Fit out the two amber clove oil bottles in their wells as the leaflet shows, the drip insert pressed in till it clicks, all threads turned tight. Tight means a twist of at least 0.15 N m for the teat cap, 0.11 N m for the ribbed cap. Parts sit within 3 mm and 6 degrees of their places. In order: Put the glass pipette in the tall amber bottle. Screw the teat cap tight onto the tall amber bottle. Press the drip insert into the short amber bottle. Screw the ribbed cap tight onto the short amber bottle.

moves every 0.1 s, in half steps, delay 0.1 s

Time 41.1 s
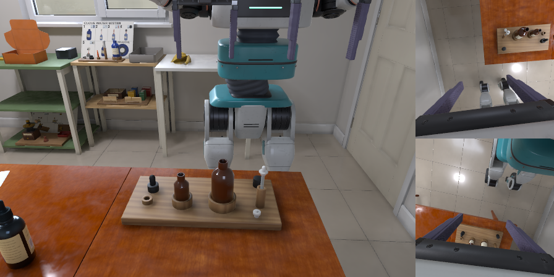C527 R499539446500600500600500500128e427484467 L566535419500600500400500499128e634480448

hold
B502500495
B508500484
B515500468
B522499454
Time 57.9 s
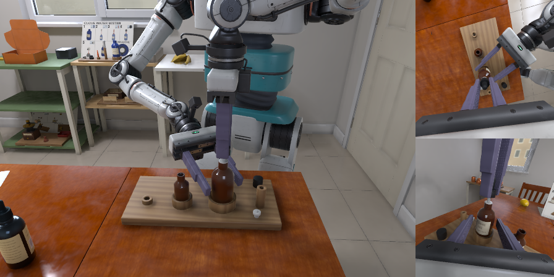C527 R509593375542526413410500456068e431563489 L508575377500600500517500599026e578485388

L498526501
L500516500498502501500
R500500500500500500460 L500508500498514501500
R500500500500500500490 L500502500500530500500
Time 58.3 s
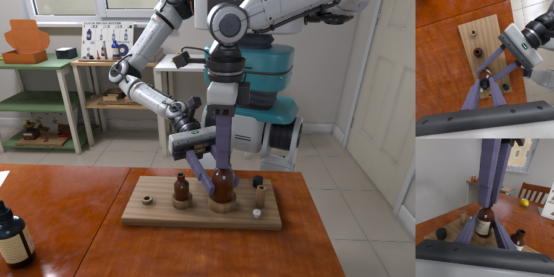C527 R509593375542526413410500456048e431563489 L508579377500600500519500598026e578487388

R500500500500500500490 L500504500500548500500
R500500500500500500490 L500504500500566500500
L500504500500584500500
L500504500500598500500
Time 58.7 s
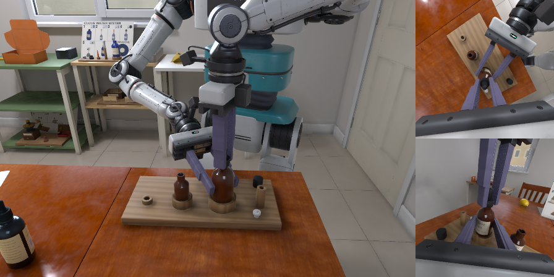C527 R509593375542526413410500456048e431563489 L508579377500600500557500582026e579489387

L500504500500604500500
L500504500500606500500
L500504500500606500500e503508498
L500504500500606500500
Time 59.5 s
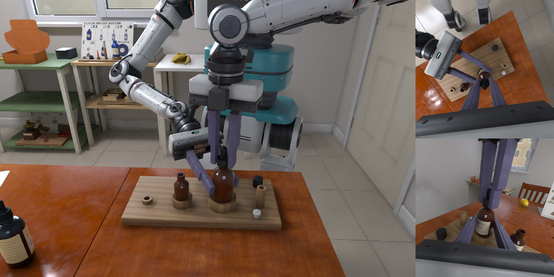C527 R509593375542526413410500457048e431563489 L508579377500600500582500443026e580494386

L500504500500606500500
L500504500500606500500e502506499
L500504500500606500500
L500502500500606500500
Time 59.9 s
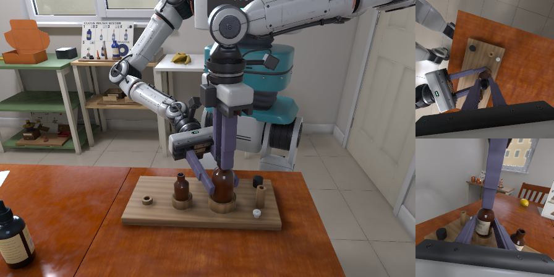C527 R509593375542526413410500457048e432563489 L508580377500600500517500401026e581496386

L500502500500606500500
L500502500500604500500
L500502500500604500500
L500502500500606500500e504502500
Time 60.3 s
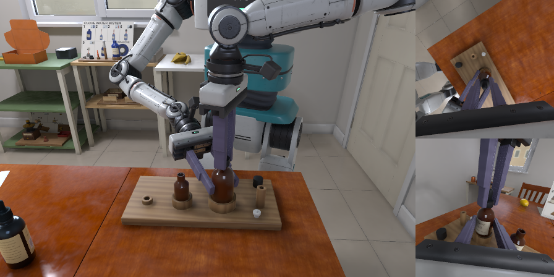C527 R509593375542526413410500456048e431563489 L508580377500600500441500419026e581498385

L500502500500606500500
L500502500500604500500
L500502500500604500500
L500500500500604500500
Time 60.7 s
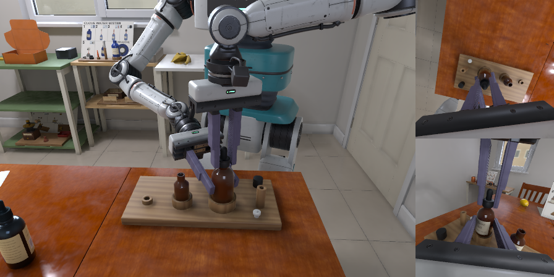C527 R509593375542526413410500456048e432563489 L508580377500600500403500476026e581498385

L500500500500604500500
L500500500500606500500e500500500
L500500500500606500500
L500500500500600500500
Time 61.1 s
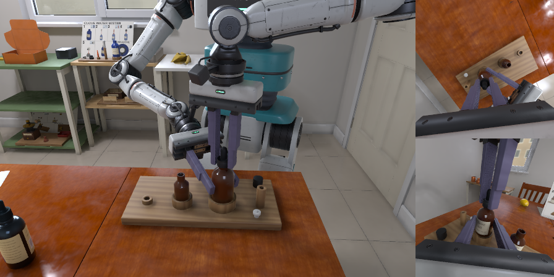C527 R509593375542526413410500456048e431563489 L508580377500600500415500552026e581500385

L500500500500582500500
L500498500500560500500
L500498500500540500500
L500498500500526500500
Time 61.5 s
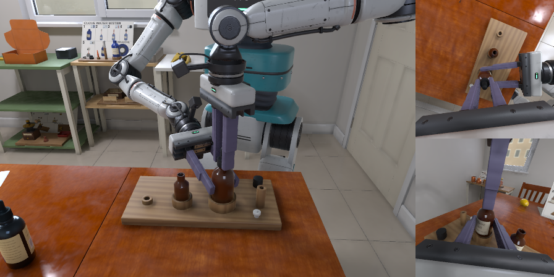C527 R509593375542526413410500456048e431563489 L508580377500600500461500592026e582501385

L500500500500514500500
hold
hold
L500498500500500500510
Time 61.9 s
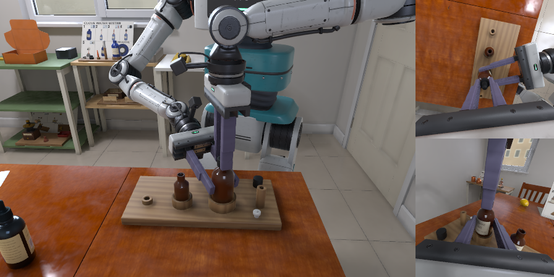C527 R509593375542526413410500456048e431563489 L508580377500600500473500596026e582501385

L500498500500500500509
hold
hold
L500500500500498500500
L500500500500486500500
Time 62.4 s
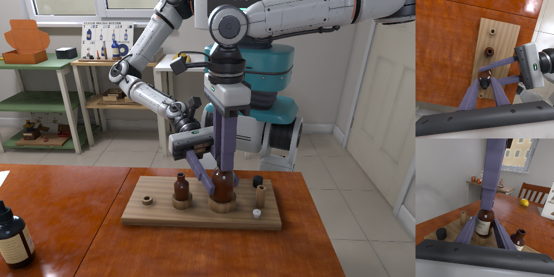C527 R509593375542526413410500456048e431563489 L508580377500600500473500596035e582501385

L500502500500470500500
L500500500500450500500
L500500500500434500500e498492501
L500500500500416500500
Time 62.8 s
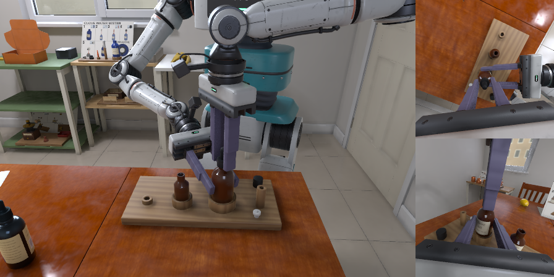C527 R509593375542526413410500456048e431563489 L508580377500600499441501581035e581500385

L500500500501400502500
L500500500501394502500
L500500500500394500500
L498500501500394500500e498492501
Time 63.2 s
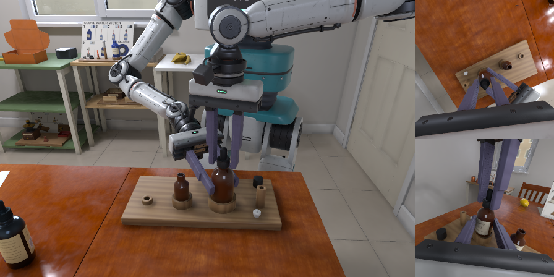C527 R509593375542526413410500456048e431563489 L508580377500600500401500516035e581499385

L500500500500394500500
L500500500500394500500
L500500500501394502500
L500500500501394502500e501486502
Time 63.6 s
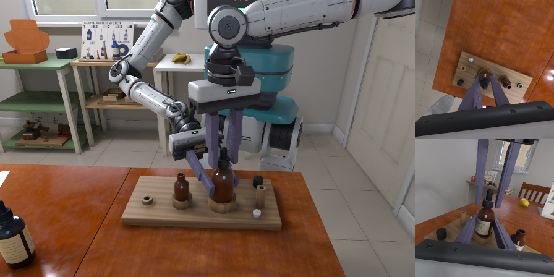C527 R509593375542526413410500456048e431563489 L508580377500600500420500440035e581498385

L503500501500394500500
L500500500500394500500
L500500500500394500500
L500500500500394500500
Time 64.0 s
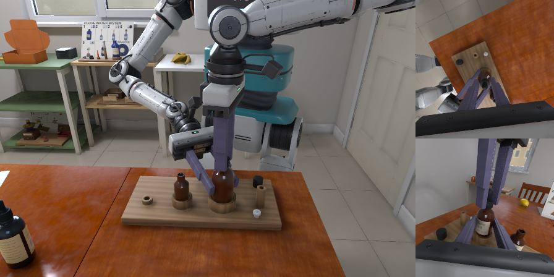C527 R509593375542526413410500456048e431563489 L508580377500600500488500401035e581496385

L498500501500394500500
L500500500500394500500
L500500500500394500500
L500500500498394501500e501488502
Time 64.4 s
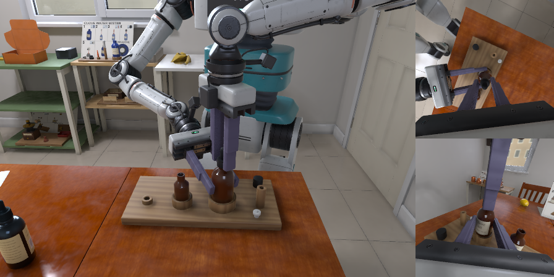C527 R509593375542526413410500456048e431563489 L508580377500600500563500423035e580495386

L500500500498398501500
L500500500500416500500
L500500500500438500500
L500500500500460500500
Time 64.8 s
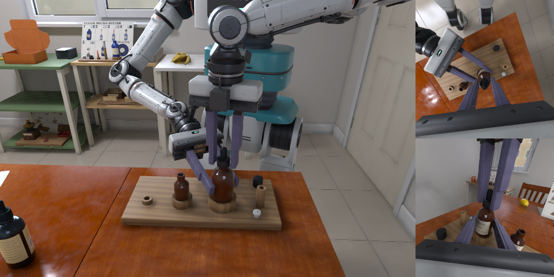C527 R509593375542526413410500456048e431563489 L508580377500600500597500476035e580493386

L500500500500474500500
L500500500500486500500
hold
hold
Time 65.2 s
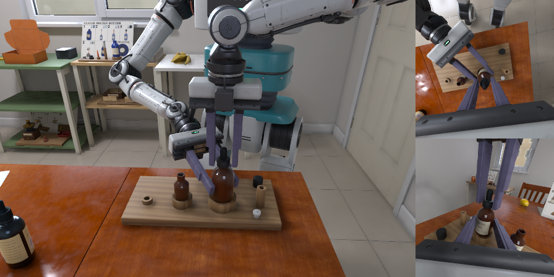C527 R509593375542526413410500456048e431563489 L508580377500600500599500488035e580493386

L500500500500502500465
Le498494501
hold
hold
hold
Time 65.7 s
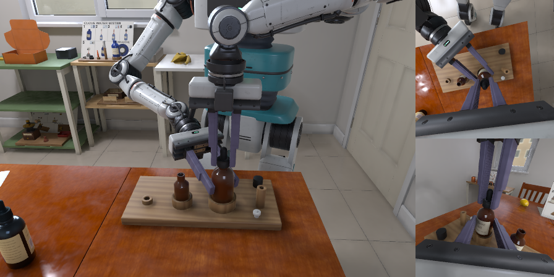C527 R509593375542526413410500456048e432563489 L508580377500600500599500487026e580492386

hold
L500500500500502500500
L500500500500514500500
L500500500500530500500
L500500500500548500500
L500500500500564500500
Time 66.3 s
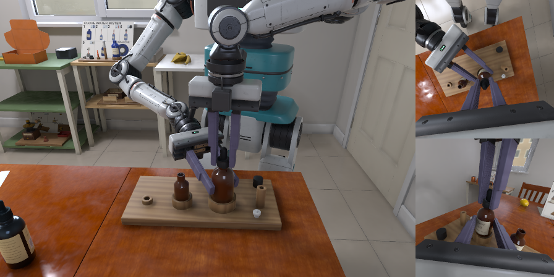C527 R509593375542526413410500456048e432563489 L508580377500600500594500466026e580493386

L500500500500582500500
L500500500500598500500
L500500500500604500500
L500500500500604500500
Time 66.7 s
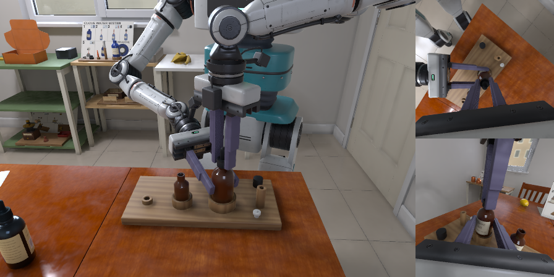C527 R509593375542526413410500456048e432563489 L508580377500600500550500414026e581495386

L500500500500604500500e500502500
L500500500500604500500
L500500500500604500500
L500500500500604500500
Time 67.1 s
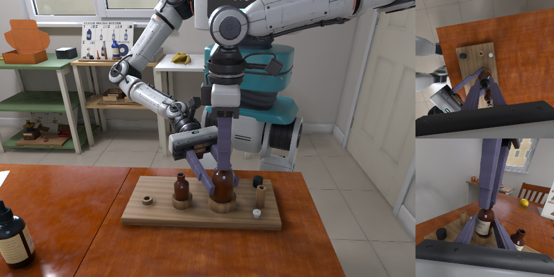C527 R509593375542526413410500457048e431563489 L508580377500600500484500401026e581496385

L500500500500604500500
L500500500500604500500
L500500500500604500500
L500500500500604500500e500500500
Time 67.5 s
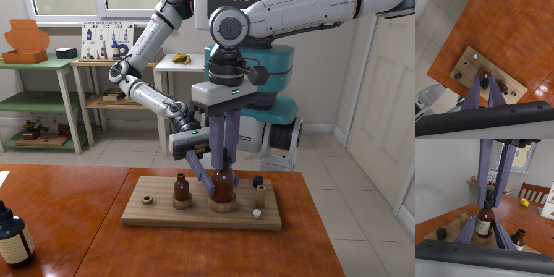C527 R509593375542526413410500456048e431563489 L508580377500600500413500451026e582499385

L500500500500604500500
L498500501499604498500
L500500500499604498500
L500500500500602500500
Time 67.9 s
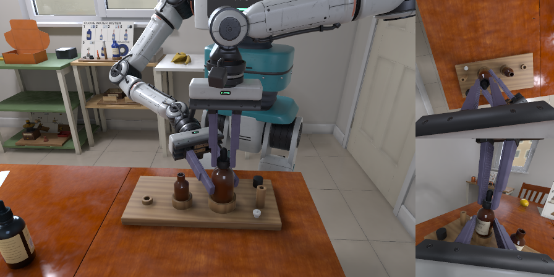C527 R509593375542526413410500456048e432563489 L508580377500600500404500527026e581499385

L500500500500582500500
L500500500500562500500
L500500500500554500500
L501500502500554500500
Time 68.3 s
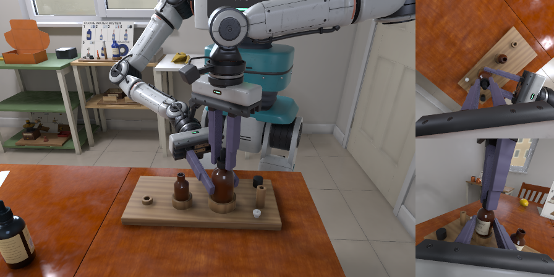C527 R509593375541526413410500457048e432563489 L508580377500600500430500571026e582501385

L500500500500554500500
L500500500500554500500e500498500
L500500500500542500500
L500500500500528500500
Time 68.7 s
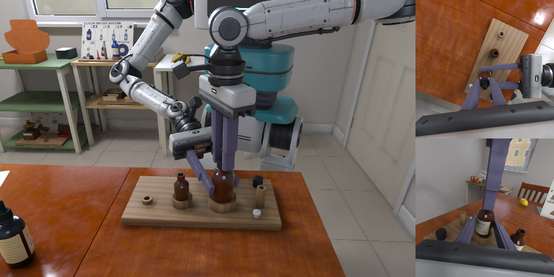C527 R509593374541526413410500457048e432563489 L508580377500600500460500592027e582501385

L500500500500514500500
L500500500500506500500
hold
hold
L500500500500512500500
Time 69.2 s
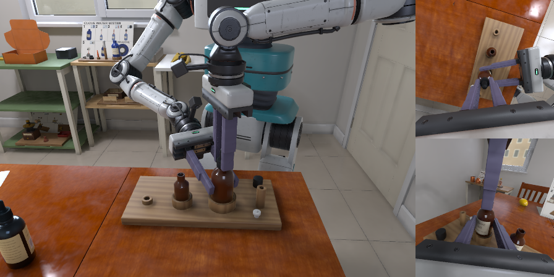C527 R509593374541526413410500457048e432563489 L508580377500600500465500594026e582501385

L500500500500520500500
L500500500500520500500
L500500500500516500500
L500500500500510500500
